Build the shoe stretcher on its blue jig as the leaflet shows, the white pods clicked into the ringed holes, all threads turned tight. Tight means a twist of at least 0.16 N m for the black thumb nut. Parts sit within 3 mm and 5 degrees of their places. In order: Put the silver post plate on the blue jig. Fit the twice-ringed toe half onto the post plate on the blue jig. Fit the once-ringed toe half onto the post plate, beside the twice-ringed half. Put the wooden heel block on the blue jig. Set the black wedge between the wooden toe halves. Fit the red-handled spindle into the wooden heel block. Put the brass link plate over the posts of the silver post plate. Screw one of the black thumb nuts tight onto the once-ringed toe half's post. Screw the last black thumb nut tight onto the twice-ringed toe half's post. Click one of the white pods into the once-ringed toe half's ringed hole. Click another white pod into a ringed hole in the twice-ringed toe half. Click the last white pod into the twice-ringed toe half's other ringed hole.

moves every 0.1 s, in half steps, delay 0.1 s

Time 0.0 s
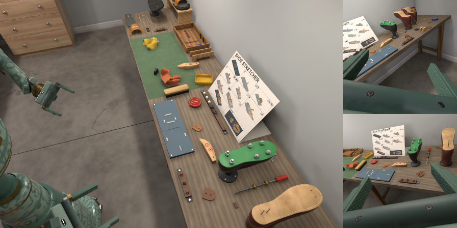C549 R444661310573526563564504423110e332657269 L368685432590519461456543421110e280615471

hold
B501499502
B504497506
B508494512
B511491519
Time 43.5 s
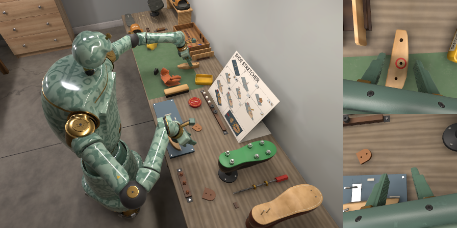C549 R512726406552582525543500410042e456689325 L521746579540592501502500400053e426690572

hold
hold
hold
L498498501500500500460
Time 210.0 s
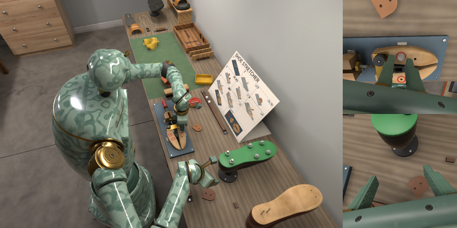C549 R527726361545582536562500422084e468683277 L501733430500600500504500400020e483693499

L548454583496450475506e465472571
L561468603494442472500e450494576
L567482609493440474507
L567494609492444481500
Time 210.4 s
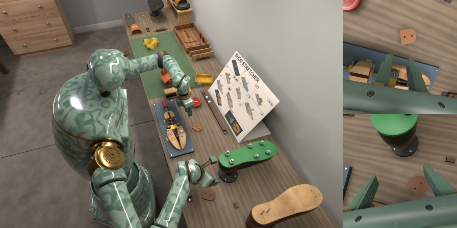C549 R527726361545582536562500422084e468683277 L512724448519598500540492409033e477686512

L567504609491450491505
L564516609492450502500
L561528608492450511500
L558538605491448518500
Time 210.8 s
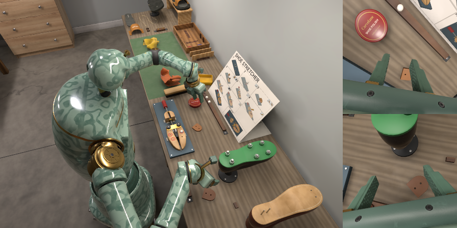C549 R527726361545582536562500422084e468683277 L528727475520598502575486436038e466688523

L554546603491446521500
L549550592492450520500
L541552578494456519503
L525544552499470514500
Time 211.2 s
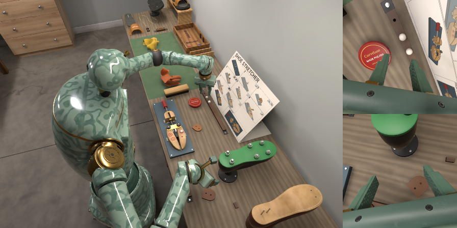C549 R527726361545582536562500422084e468683277 L539738496503600500595497469041e469689520

L512532527499484507500
L506518511501494502500
hold
hold
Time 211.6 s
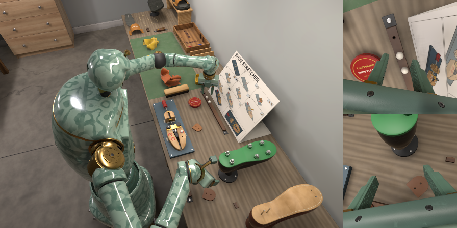C549 R527726361545582536562500422084e468683277 L541742500499600500597500476041e471690518

hold
hold
hold
L498514496500500500492
L499528494500500500491
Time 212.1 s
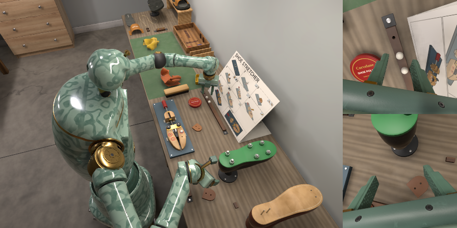C549 R527726361545582536562500422084e468683277 L541742499500600500597500476041e471690518

L500534496
L499530498
L497518499
hold
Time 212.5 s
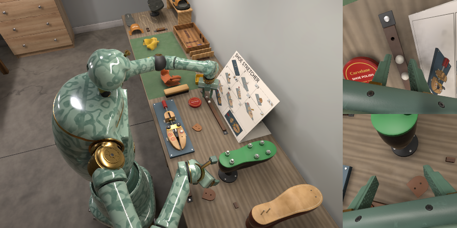C549 R527726361545582536562500422084e468683277 L540749499499600500597501476032e470694517

hold
L500500500499500498468
hold
hold
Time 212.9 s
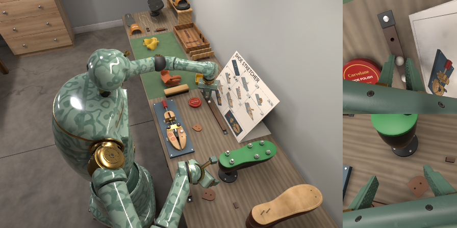C549 R527726361545582536562500422084e468683277 L541750499500600500597500476015e470694517

hold
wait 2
L497484499
L497466499
L494446494499502498500
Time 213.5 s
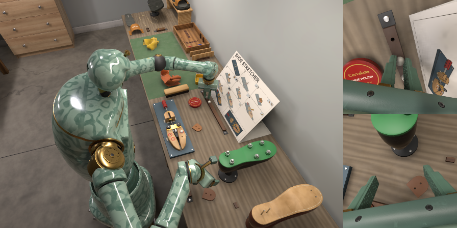C549 R527726361545582536562500422084e468683277 L540749498500600500597500476014e470694517

L489434483502508495500
L472434456503520485500
L455440427504532478500
L442450411503538476500
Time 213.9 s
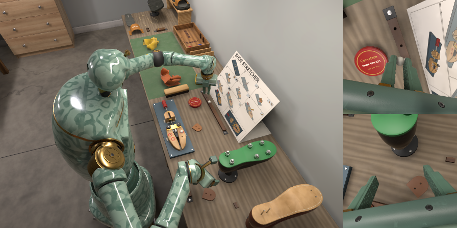C549 R527726361545582536562500422084e468683277 L536734492509600501593492465014e466688523

L436460405503538476500
L432468400503536480500
L429474400504534486500
L426480399503532494500e522498482
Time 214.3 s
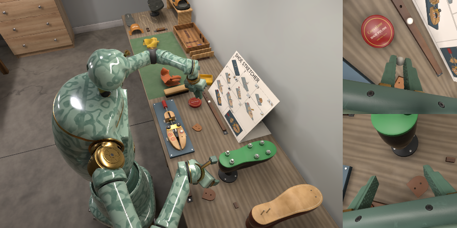C549 R527726361545582536562500422084e468683277 L524726474525597500580479444014e462688526

L424486400504532500500
L423498401506534506500
L420510400507536514500
L419520398508540523500
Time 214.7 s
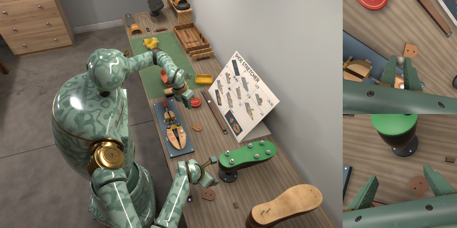C549 R527726361545582536562500422084e468683277 L508723452527596497563480425014e469686520

L421526402508542528500
L426534412508540528500e552518418
L436538425505536527500
L456536446501526520500
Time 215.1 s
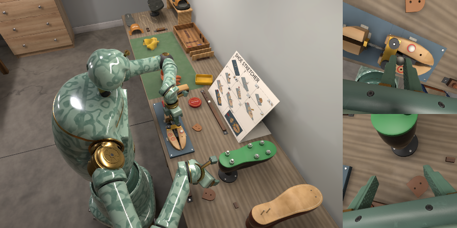C549 R527726360545582536562500422084e468684277 L489730429506600498538496407014e484688500

L476526472501516511500
L490514489
L498504496
hold
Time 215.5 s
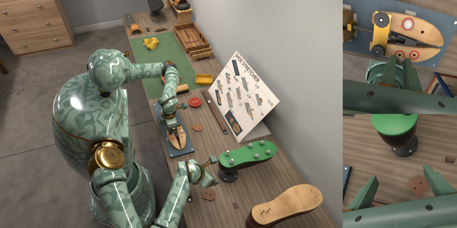C549 R527726361545582536562500422084e468683277 L485735424498600499528500404014e485691496

hold
L498500501
L496504500
L496508500
L496510502
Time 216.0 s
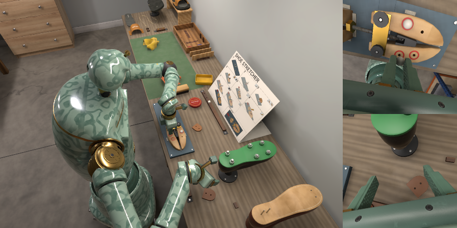C549 R527726361545582536562500422084e468683277 L485735424498600499528499404014e485691496

L498510501
L500510500
L500510500
L498510501
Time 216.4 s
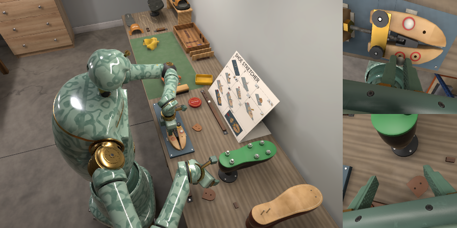C549 R527726361545582536562500422084e468683277 L484738424498600499528499404014e484693496

L498510501
L500512500
L500500500
hold
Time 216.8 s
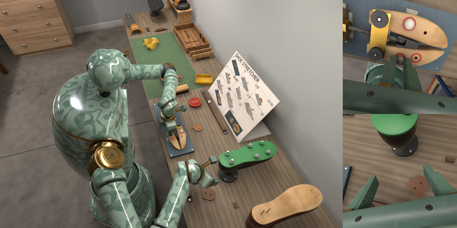C549 R527726361545582536562500422084e468683277 L484739424499600499528499404014e484695496

hold
hold
hold
hold
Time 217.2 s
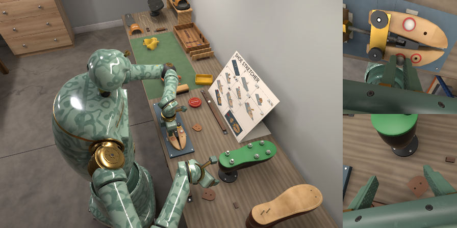C549 R527726361545582536562500422084e468683277 L485739424498600499528499404014e484694496

L497498499
L497496499498502501500
L498500501
L498506501
L500510500
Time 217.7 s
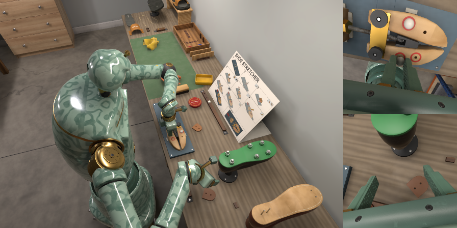C549 R527726360545582536562500422084e468683277 L484739424498600498527499404014e483695497

L500500500
hold
hold
hold
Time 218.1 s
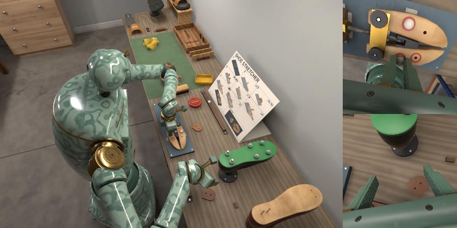C549 R527726361545582536562500422084e468684277 L484739424498600498527499404014e484695497

hold
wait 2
L499498503502500499500
L502498504
L501502502
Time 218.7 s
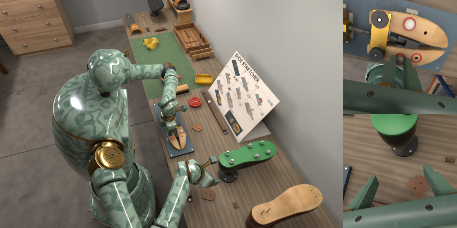C549 R527726361545582536562500422084e468683277 L484739424498600499527499404014e484694497

L500506500
L498510501
L498512501
L498510501
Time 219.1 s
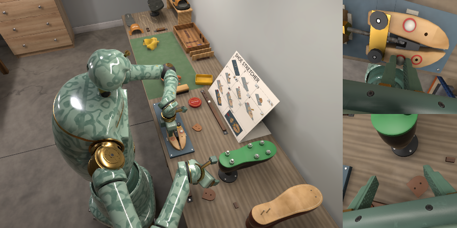C549 R527726361545582536562500422084e468683277 L485741424498600499527499404014e483696497

L500508500
L500500500
hold
hold
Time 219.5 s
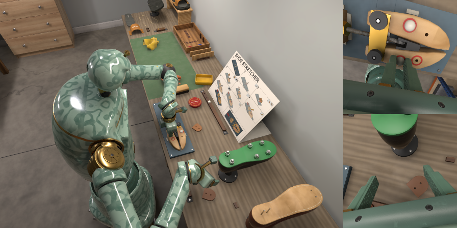C549 R527726361545582536562500422084e468684277 L485741424498600499527500404014e483696497

hold
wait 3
L500506500
L500510500
L498514501
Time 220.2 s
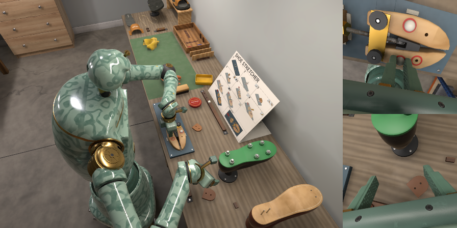C549 R527726361545582536562500422084e468683277 L485741424498600499527499404014e483696497

L498518501501498502500
L498522501
L500524500
L500526500
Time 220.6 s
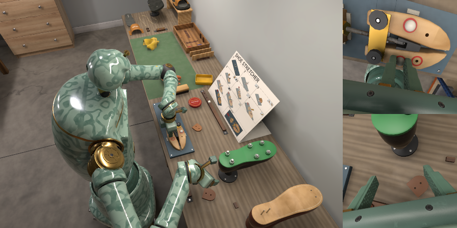C549 R527726361545582536562500422084e468683277 L484742424498600499528500404015e483696497

L500500500
hold
hold
hold
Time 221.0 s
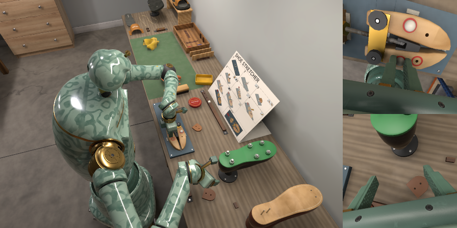C549 R527726360545582536562500422084e468684277 L485742424498600499528500404014e483696497

hold
hold
L498498501
L498496501
hold
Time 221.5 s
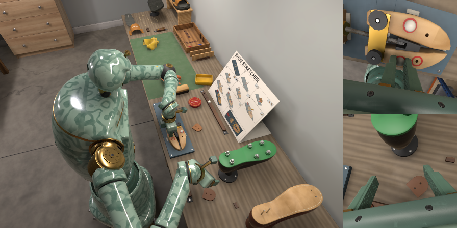C549 R527726360545582536562500422084e468683277 L485742424498600499528500404014e483696497

L498496501
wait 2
L500500500
L500502500500500500510
L500502500500500500506
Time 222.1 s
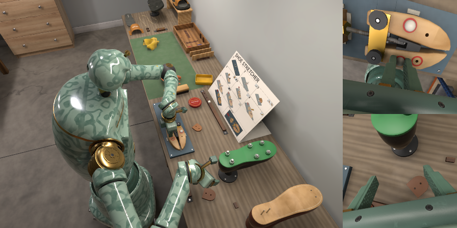C549 R527726361545582536562500422084e468683277 L484741424498600499528500404014e483696497

hold
hold
hold
hold
L498486501
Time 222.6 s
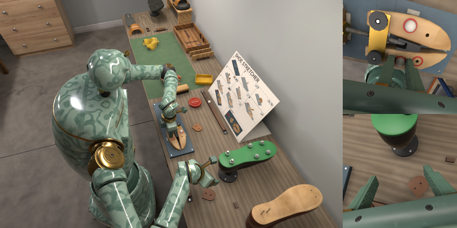C549 R527726361545582536562500422084e468683277 L485742424498600499528500404020e483696497

L498470501
L502450504501498497500
L510436511499492494500
L534440534497474486500
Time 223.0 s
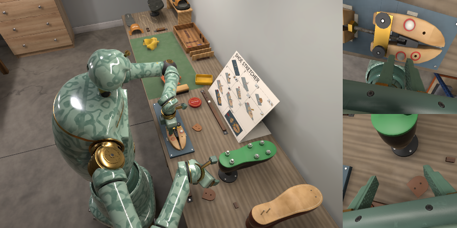C549 R527726360545582536562500422084e468683277 L486732425500600499531499405020e485686498

L560452561494456476503e473466560
L575466578492446472500e458488574
L582478588490440473505
L585486588489440479500
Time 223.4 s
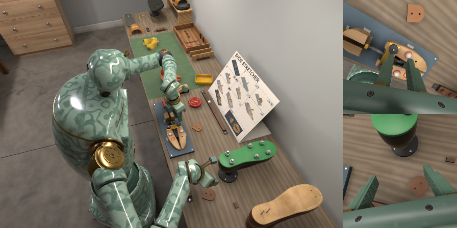C549 R527726361545582536562500422084e468683277 L499724439517599497558488420028e480682509

L588490589487442484505
L583498589488446495500
L581508589490446503505
L579520585489444510500
